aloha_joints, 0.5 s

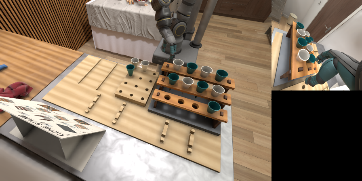R joints 50 -20 32 123 49 63 -81, 393 25 254, 2 0 -100, 73 68 1, 57, tips 13 4 105, 18 74 105, 3 74 106. Torso joints 516. Base. Camera 955 96 636, -59 -24 -77, -39 92 1
[0.877, -0.344, 0.552, 2.145, 0.861, 1.091, -1.418, 0.71, 0.013, 0.004, 0.105, 0.018, 0.074, 0.105, 0.003, 0.074, 0.106, 0.516, 0.000, 0.000, 0.000]

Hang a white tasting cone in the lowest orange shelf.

[1.012, -0.202, 0.303, 2.192, 0.750, 1.255, -1.862, 0.71, 0.013, 0.005, 0.105, 0.018, 0.074, 0.105, 0.003, 0.074, 0.106, 0.515, 0.000, 0.000, 0.000]
